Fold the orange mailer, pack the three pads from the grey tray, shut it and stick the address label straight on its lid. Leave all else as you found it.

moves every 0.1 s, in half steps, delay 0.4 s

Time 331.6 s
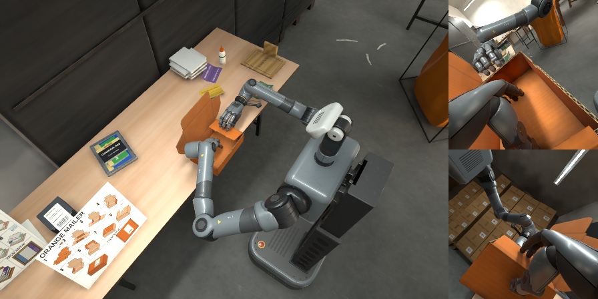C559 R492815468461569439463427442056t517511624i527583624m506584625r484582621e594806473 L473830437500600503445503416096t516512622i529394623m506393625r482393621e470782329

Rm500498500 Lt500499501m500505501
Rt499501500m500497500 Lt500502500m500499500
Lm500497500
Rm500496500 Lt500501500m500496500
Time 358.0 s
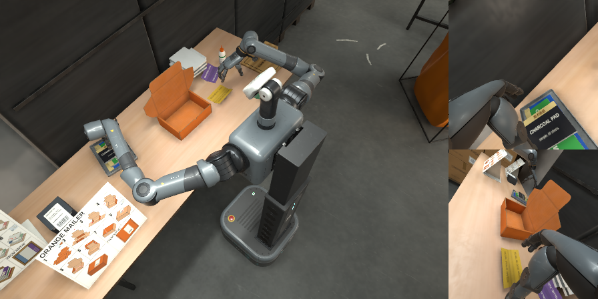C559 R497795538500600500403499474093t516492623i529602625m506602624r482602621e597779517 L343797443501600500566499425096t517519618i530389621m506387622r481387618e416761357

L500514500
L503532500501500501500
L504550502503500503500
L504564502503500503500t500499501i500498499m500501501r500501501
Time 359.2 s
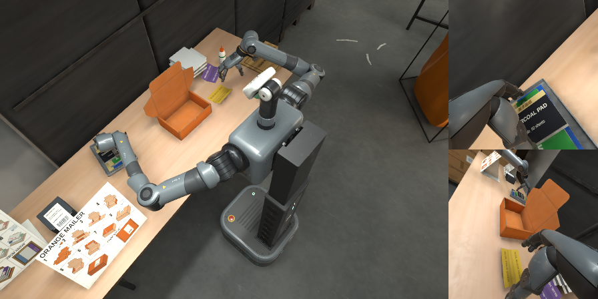C559 R497795538500600499403500475094t516491623i529602625m506602624r482602621e597778516 L343818444497600503566504425096t517518619i529393623m506389623r482389619e418769356

hold
Lt500498501i499506502m500503501r500503501
Lt500493503i499510503m500508502r501508502
Lt500489504i499511503m500512502r501511501
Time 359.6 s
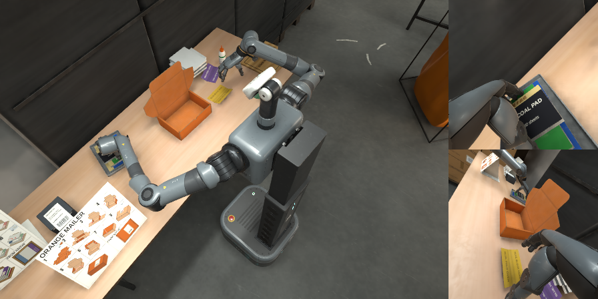C559 R497795538500600499403500475094t516491623i529602625m506602624r482602621e597778516 L344825444497600503566504425096t517516620i529390622m506389623r482390619e419772356

Lt500489503i499508501m500511501r501511501
Li500501500m500510500r500505500
Lt500499500i500498500m500505500r500501500
Lt500496501i499508500m500505500r500501500
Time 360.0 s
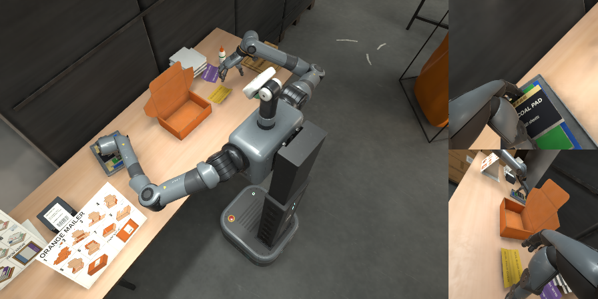C559 R497795538500600499403500475094t516491623i529602625m506602624r482602621e597778516 L344824444497600503567504425096t517514621i529398624m506394624r482395621e419772356

Lt500483504i499515501m500507500r500503500
Lt501471504i498520500m500510500r500504501
Lt501466504i499517500m500510500r500505501
Lt501466504i499518500m500511500
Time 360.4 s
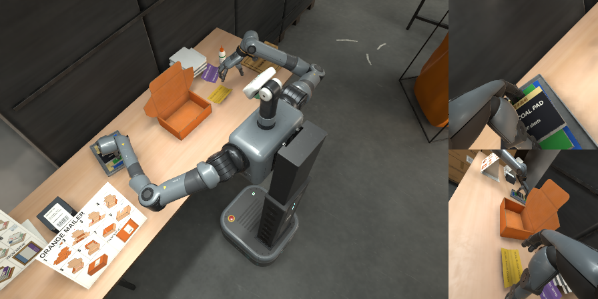C559 R497795538500600499403500475094t516491623i529602625m506602624r482602621e597778516 L344824444497600502566504425091t517510622i528400625m506403624r483402621e419772356

Lr500503500
Lt502468504
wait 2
L500496500
L500486500
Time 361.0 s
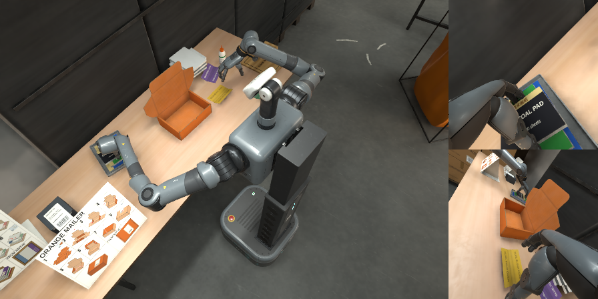C559 R497795538500600499403500475094t516491623i529602625m506602624r482602621e597778516 L344824444497600502567503425087t516509623i528406625m506405624r483403621e419772356

L499474501
L503464503499500499500
L526458508497500497500
L553456514497498497500
L577466517497498497500e506478471
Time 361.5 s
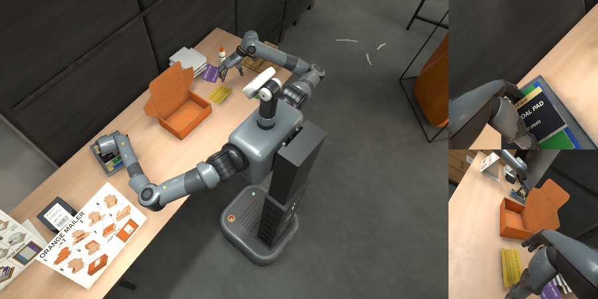C559 R497795538500600499403500475094t516491623i529602625m506602624r482602621e597779516 L344823444497600502567503425087t516509623i528406625m506405625r483403621e419771356

L592474522499498499500e507480469
L599482524
L601484522500496497500
L599482524t503467504r500504500
